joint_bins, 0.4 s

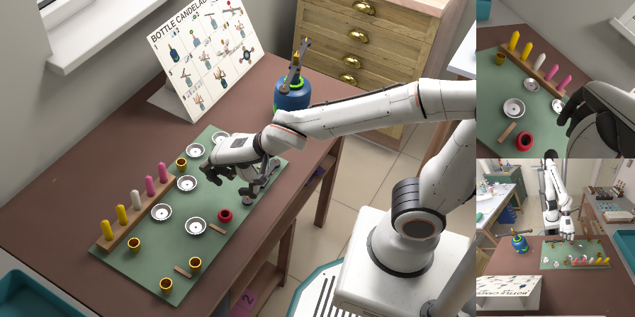R joints -10 -16 135 -28 31 22, 506 64 872, -1 0 -100, 100 -9 -1, 28, tips 24 32 155, 23 101 156, 9 62 105, -14 57 94, -31 56 84. Torso joints 356. Camera 187 834 1934, 24 -62 -75, -93 -37 1

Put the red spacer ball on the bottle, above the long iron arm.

111 144 133 92 113 186 52 128 128 128 128 128 128 128 128 128 128 128 128 128 128 128 128
